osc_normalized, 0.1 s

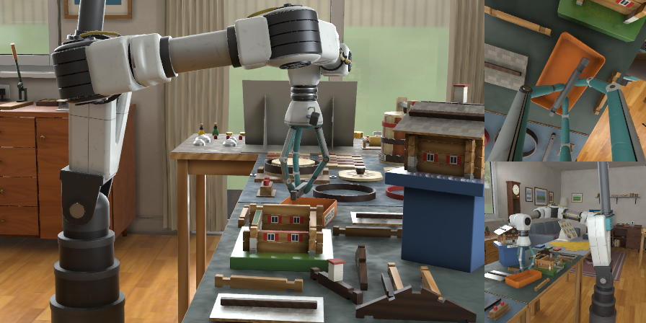R 475 120 81, 0 1 -100, -97 25 0, 27, tips 0 -7 199, 23 14 199, -23 14 200. Base. Camera 432 -1606 425, -5 99 -16, 100 6 1

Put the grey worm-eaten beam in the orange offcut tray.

[-0.001, -0.001, -0.004, 0.000, 0.000, 0.000, 0.86, 0.000, 0.000, 0.000, 0.000, 0.000, 0.000, 0.000, 0.000, 0.000, 0.000, 0.000, 0.000]
